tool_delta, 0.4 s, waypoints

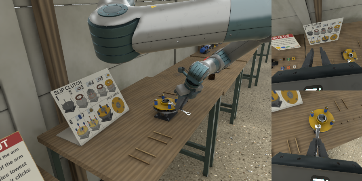R 199 507 950, -22 88 43, 90 1 44, 13. L -112 161 818, -39 88 28, 58 0 82, 28. Base. Camera 628, -2 39 92, 100 5 0

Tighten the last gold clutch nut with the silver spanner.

R504505476501499496487 L500500500 B500500500
